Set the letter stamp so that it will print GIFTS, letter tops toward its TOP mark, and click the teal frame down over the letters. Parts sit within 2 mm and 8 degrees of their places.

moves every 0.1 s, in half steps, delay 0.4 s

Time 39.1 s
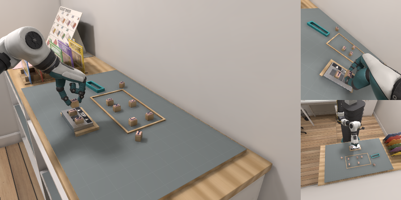C526 R442582421500600500583500556010t516529624i516563625m507545563r490543556l478541551e383561342

R500504500
R498510500500502500500
R498516500
R498520500
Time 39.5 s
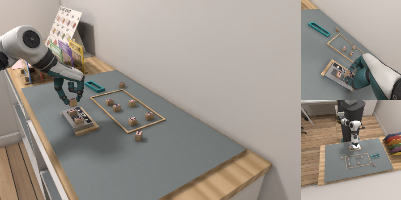C526 R441582421500600500583500556010t516529624i516563625m507545563r490543556l478541551e383561342

R498520500
R498514500
R498506502
hold
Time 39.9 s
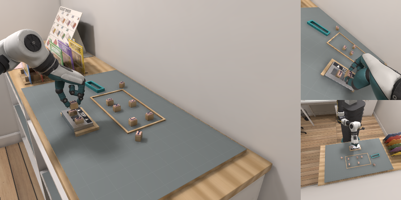C526 R441585421500600500583500556010t516529624i516563625m507545563r490543556l478541551e382561342

hold
R498496500
hold
R498500500
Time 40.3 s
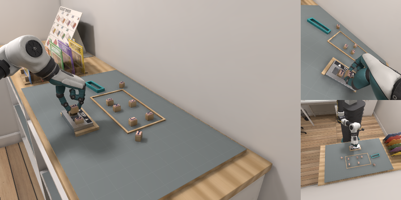C526 R441588421500600500583500556010t516529624i516563625m507545563r490543556l478541551e381562341

R498504500
R498508500
R498508502
R498510502
R498510500
R498510500
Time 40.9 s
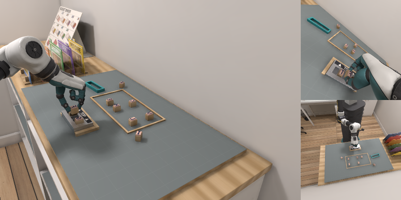C526 R441589421500600500583500556010t516529624i516563625m507545563r490543556l478541551e381562341

R498508500
R498508500
R498510500
R498510500
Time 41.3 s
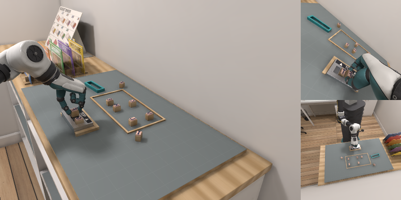C526 R441591421500600500583500556010t516529624i516563625m507545563r490543556l478541551e380562340

R498506502t504519494i502483494
R498502502
hold
R498500500
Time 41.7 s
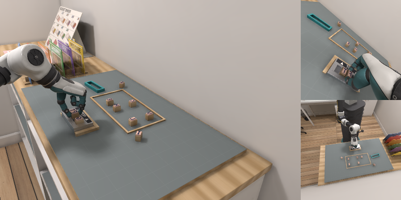C526 R441594421500600500583500556010t516529624i516563625m507545563r490543556l478541551e380562340

hold
R498500500498500500500t501514496i502488496
Rt500504499i500496499
R498498500t500499500i500501500
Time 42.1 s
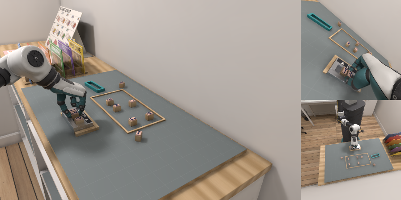C526 R441594421500600500583500556010t517529624i515562625m507545562r490543556l478541551e380562340

Rt500497500i500503500
R498494500t500495500i500506500m500500501
R500482500500498500500t499492500i500509500m500500502r500500503l501498502
R506468501500496500500t499494500i500508500m500498507r500499504l500498505
R520454501500486500500t499497500i500504500m500498507r500498507l500499504
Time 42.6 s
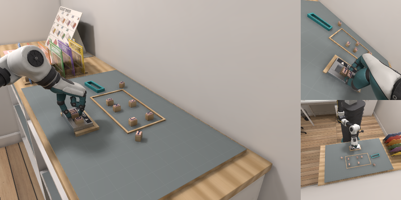C526 R441594421500600500583500556012t517528624i515563625m507545562r490543556l478541551e379562340

R536446500500476500500t499500500m500499508r500499504l500500503
R555452499500466500500r500500503
R570464496500460500500r500500502l500500502
R579480489500456500500
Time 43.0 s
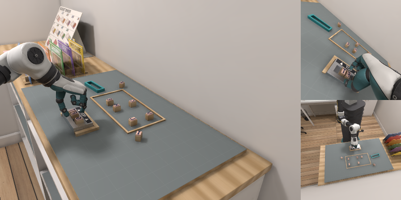C526 R442591421500600500582500557023t516521624i515572625m507545566r490542559l479540553e381562340

R586490482500454500500m500500501r500500502l500500502
R592496473500456500500r500499501
R595496464502460500500r500499501l501500502
R593496455502466500500
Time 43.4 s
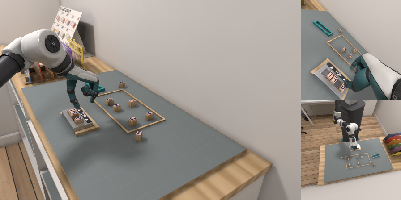C526 R452583420500600499568501573023t515520624i515573625m507543573r490541564l478539557e399555335

R586496450502472500500
R575496450500478500500
R567500451500482500500
R552514456500486500500
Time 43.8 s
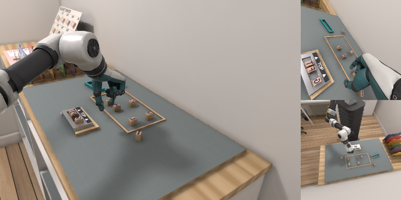C526 R471582415500600499542501591023t515521624i515573625m507543574r490540565l478539559e418540327

R537524464502490500500
R520528477
R510524490500498500500
R498514498
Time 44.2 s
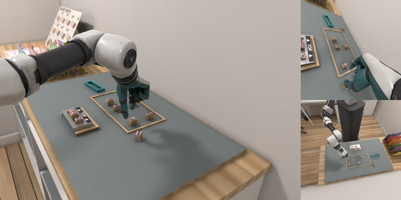C526 R488582404500600499526501597023t515521624i515573625m507543574r490540566l479539560e427529325

hold
R496498499500500498500
hold
hold
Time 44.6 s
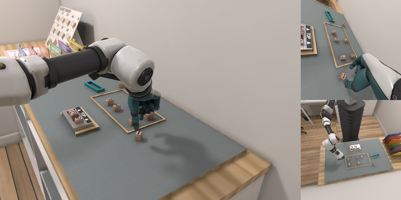C526 R494588399499600500522500598023t515521624i515573625m507543574r490540566l479539560e428529327

hold
hold
hold
R496494499
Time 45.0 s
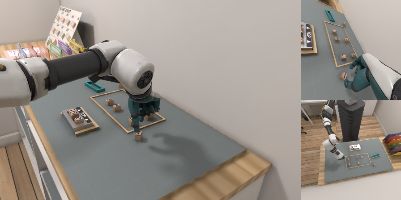C526 R494589399500600500521500598023t515521624i515573625m507543574r490540566l479539560e427529328

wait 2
R496498499
R496506499
R496516501
R498526502
R498532500
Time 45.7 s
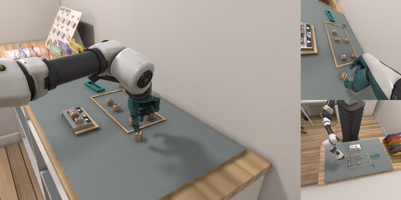C526 R494589399500600500521500598023t515521624i515573625m507543574r490540566l479539560e427529327

R498530500
R496522499
R496510499
hold
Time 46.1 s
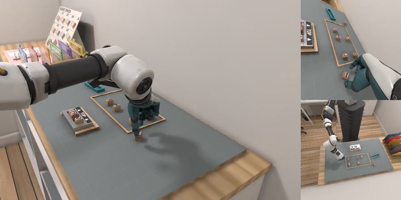C526 R494593399500600500521500598023t515521624i515573625m507543574r490540566l479539560e426531329

hold
hold
Rt500504500i500496500
hold
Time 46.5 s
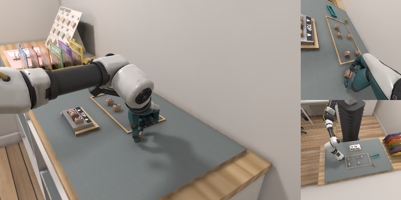C526 R494598399500600500521500598023t515521624i515573625m507543574r490540566l479539560e425533332

Rt500504500
Rt500504500i500497500
Ri500497500
Rt500503500i500497500
Rt500504500i500497500
Ri500497500
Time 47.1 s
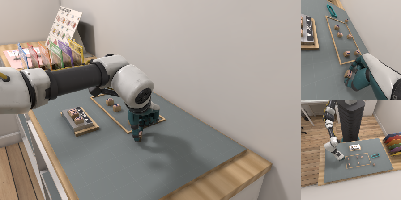C526 R494598399500600500521500598016t516525624i515569625m507543574r490540566l479539560e425533332

Rt500504500i500497500
Rt500503499
Rt500510497i501490497m500500498r500500498l500500498
Rt501517494i502483494m500500497r500500497
R498490500t501518494i503482494m500500497l501500497
R498476500t501518494i503482494m500500497r500500497
R493458503m500500497r500500497l501500498
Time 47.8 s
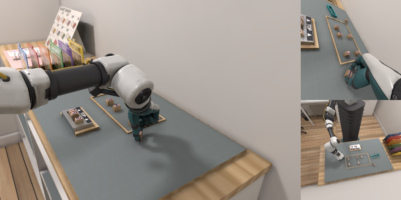C526 R494598399500600500521500598010t516530624i515566625m507543574r490540566l479539560e425533332

R488442508500502500500m500500497r500500497l500500498
R477436518498506500500t502518494m500500497r500500497l500500498
R460438530498510500500
R442454541500516500500m500500497r500501497l500501498
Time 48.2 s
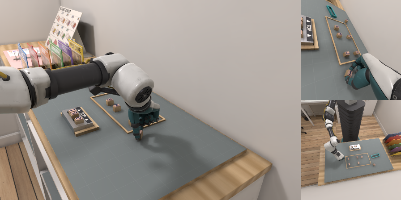C526 R494596399500600500521500598008t515531624i516564625m507544571r490540562l479539557e426532331

R427474548500520500500
R414490550500526502500m500500497r499501498l500501498
R407496547500532500500
R402498538500538500500
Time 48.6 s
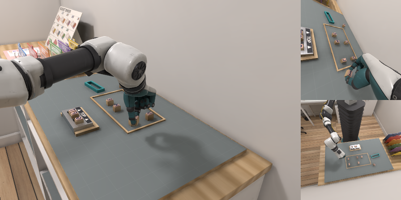C526 R490585403500600499525501597008t515531624i515564625m507544567r491540559l479540554e427530325

R400498530500544500500m499501499r500502499l500501499
R403498520500548500500
R411498511500548498500
R422504503500544498500
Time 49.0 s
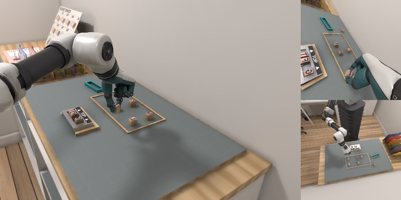C526 R474582412500600499542501591008t515531624i515564625m507544564r490541557l479541552e419538324

R435514499500540500500
R454522496500530500500
R474526498500518500500
R488520500500508500500
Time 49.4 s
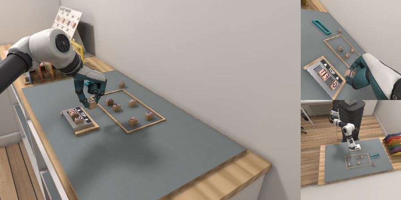C526 R454582417500600500569500573008t515531624i515564625m506545563r490543556l478542551e401553330

hold
R498500500
hold
hold
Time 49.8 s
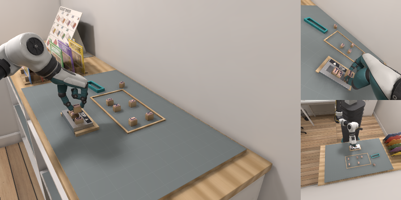C526 R444586417500600501583499556008t515531624i515564625m506545563r490543556l478542551e386560335

hold
hold
R500498502
hold
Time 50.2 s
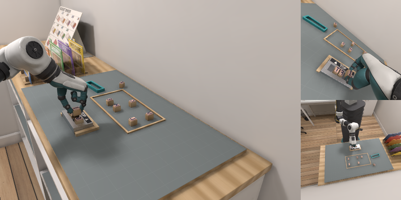C526 R444587417500600500584500555008t515531624i515564625m506545563r490543556l478542551e385561336

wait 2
R498500500
R496504499
R494508499
R496510499
R498510500
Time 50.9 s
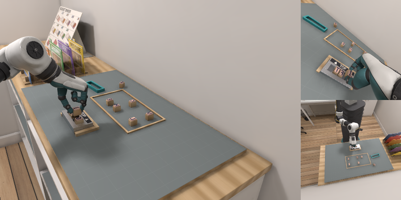C526 R444588417500600500584500555008t515531624i515564625m506545563r490543556l478542551e385561336

R498510500
R498510500500500498500
R498508500
R498508500
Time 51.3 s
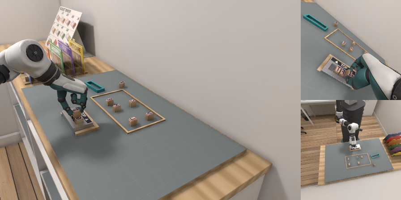C526 R444590417500600501584500555008t515531624i515564625m506545563r490543556l478542551e384561335

R498508502
R498510502
R498508502
hold
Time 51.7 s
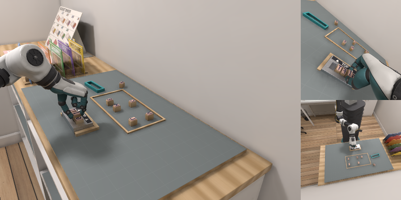C526 R444592416501600501584499555008t515531624i515564625m506545563r490543556l478542551e383561335

hold
hold
Rt501511497i502489497
R498498500t500502500i500498500
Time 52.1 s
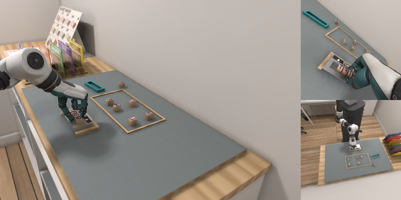C526 R444594416501600501584499555008t515531624i515565625m506545563r490543556l478542551e382561335

R498496500t500498500i500502500
R498494500t500496500i500503500
R500482502t500492500i500506500m500500502r500499501l500499501
R505466505500496500500t500492500i500507500m500499506r500497503
R524450516500490500500i500504500r500498506l501498505
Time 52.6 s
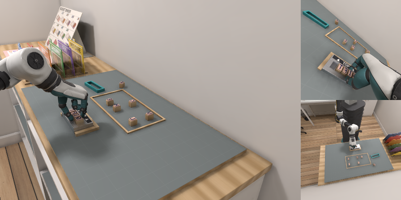C526 R444594416501600501584499555010t515530624i515566625m506545563r490543556l478542551e382561335

R544444528500482500500i500501500m500500506l501499504
R566454542500472500500m500500506r500500503
R579470548498466500500r500500502l501499503
R590484554500462500500r500500502
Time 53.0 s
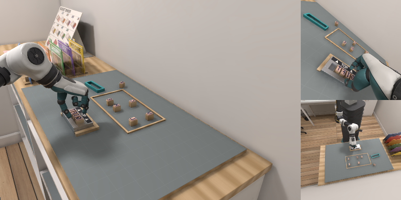C526 R445590417501600501583499556021t515522624i515573625m506544567r490540558l478541552e384561335

R592490556500462500500m500500501r500500502l500499502
R588494556500464500500m500500501r500500502l500500502
R577496550500466500500r500500502
R559496536500474500500
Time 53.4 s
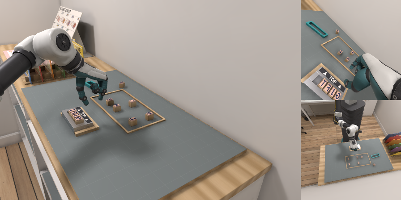C526 R459582425500600500570500572022t515521624i515573625m506543573r490540563l479539557e399555341

R539496523502482498500
R516498511
R504496503
hold
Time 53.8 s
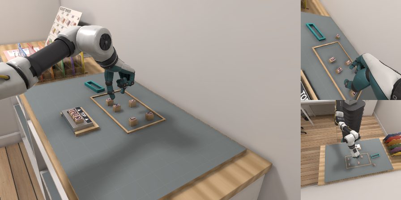C526 R477582436499600499549501587022t515521624i515573625m506543574r490540565l479539559e411545355

hold
hold
hold
hold
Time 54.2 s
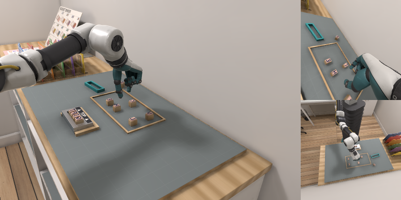C526 R481582438500600500545500589022t515521624i515573625m506543574r490540566l479539559e414541360

R496496497
hold
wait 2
B502500501
B509502505
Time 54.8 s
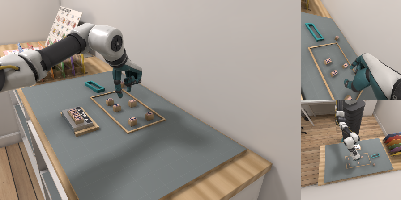C526 R480582438500600500545500589022t515521624i515573625m506543574r490540566l479539559e414541360

B519504511
B529506517
B536508521
B541509524
R498498502498500500500 B544509525
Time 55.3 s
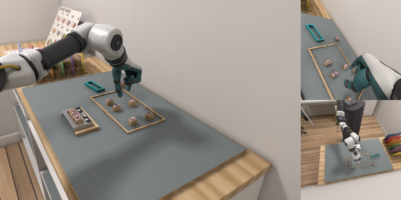C526 R480581441500600501544499590022t515521624i515573625m506543574r490540566l479539559e414541362

B543509525
B538508522
B532507519
B524505514
